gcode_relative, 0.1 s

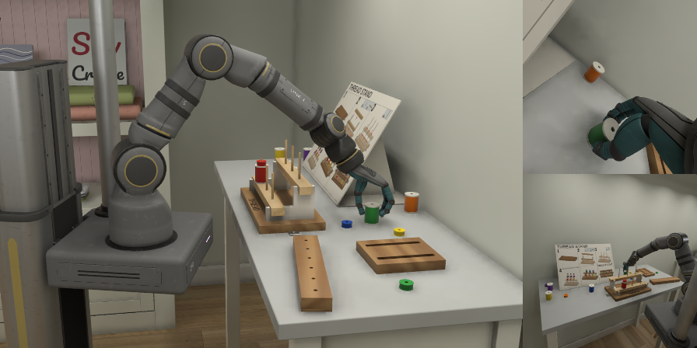R 547 184 30, 0 0 -100, 100 -1 0, 31, tips 13 18 105, 20 61 105, 5 62 105. Base. Camera 455 -1139 465, -12 96 -26, 99 12 0

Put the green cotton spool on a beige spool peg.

G91 G1 X0.0 Y0.0 Z0.0 A0.0 B0.0 C0.0 S29.5
M100 (thumb) 0.1 -2.6 0.0
M100 (index) 0.0 2.2 0.1
M100 (middle) 0.0 -2.2 0.0
